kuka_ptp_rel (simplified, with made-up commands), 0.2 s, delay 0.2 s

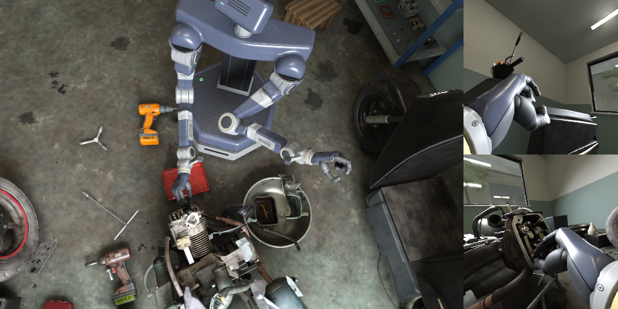R joints 8 7 -26 72 35 13 14, 602 -49 285, 70 57 -43, 70 -44 56, 5, tips 15 36 124, 24 57 125, 7 55 125, -10 40 60, -21 41 55. L joints -40 52 83 113 -35 15 14, 453 484 677, 66 75 4, 41 -32 -86, 12, tips 18 -28 106, 17 -66 108, 6 -43 74, -10 -40 66, -22 -39 60. Torso joints 22. Base. Camera 881 62 1641, -38 1 -92, -24 97 11

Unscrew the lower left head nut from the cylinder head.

R: PTP_REL {A1 8.35, A2 2.02, A3 -8.29, A4 -2.98, A5 -16.85, A6 5.02, A7 10.88}
R: GRIP(0.0)
R: SET_thumb({thumb_x 0.0, thumb_y 1.0, thumb_z -0.5})
R: SET_ring({ring_x 0.0, ring_y 0.2, ring_z -1.3})
R: SET_little({little_x -0.2, little_y 0.7, little_z -1.1})
L: GRIP(12.8)
